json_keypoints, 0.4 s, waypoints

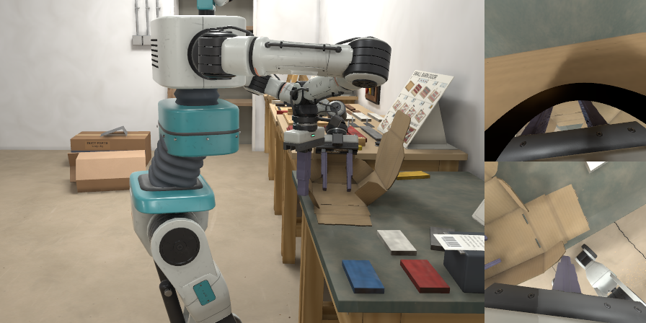R 298 -125 838, 0 -1 -100, -81 -58 1, 0. L 463 9 799, -23 -58 -78, 93 -37 0, 60. Base. Camera -198 -1328 1225, 26 94 -23, 96 -26 0
{"right": {"points": [298.8, -123.7, 957.5, 306.6, -119.2, 837.4, 290.4, -130.8, 837.6]}, "left": {"points": [490.6, 78.7, 893.2, 500.2, -5.7, 799.4, 425.6, 24.1, 799.4]}, "base": [0.0, 0.0, 0.000]}

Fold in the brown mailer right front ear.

{"right": {"points": [364.2, -101.5, 957.0, 370.5, -94.3, 837.0, 357.9, -109.8, 837.1]}, "left": {"points": [489.2, 76.7, 880.5, 499.1, -6.3, 785.4, 424.4, 23.5, 785.7]}}
